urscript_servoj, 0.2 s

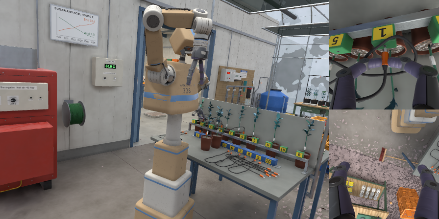R joints -5 146 32 109 -83 59 43, 274 -363 582, 0 0 -100, 0 100 0, 126, tips 0 -74 146, 0 74 147. L joints -50 80 -86 65 62 -26 69, -71 779 162, 34 54 -77, -87 50 -3, 7, tips 0 14 130, 0 -10 131. Torso joints 679. Base. Camera 648 -1255 625, -49 85 -18, 85 52 9
servoj([-0.0789, 2.5534, 0.5605, 1.9046, -1.4554, 1.0327, 0.7435]) # right
rq_move(0) # right
set_thumb([0.000, -0.074, 0.146]) # right
set_index([0.000, 0.074, 0.147]) # right
servoj([-0.8667, 1.3918, -1.4981, 1.1294, 1.0796, -0.4516, 1.2075]) # left
rq_move(241) # left
set_thumb([0.000, 0.014, 0.130]) # left
set_index([0.000, -0.010, 0.131]) # left
set_torso([0.679])
set_base([0.000, 0.000, 0.0000])

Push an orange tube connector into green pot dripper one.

servoj([-0.8579, 1.3848, -1.4927, 1.1229, 1.0673, -0.4475, 1.2047]) # left
rq_move(255) # left
set_thumb([0.000, 0.002, 0.123]) # left
set_index([0.000, 0.008, 0.119]) # left
set_base([0.000, 0.000, -0.0002])
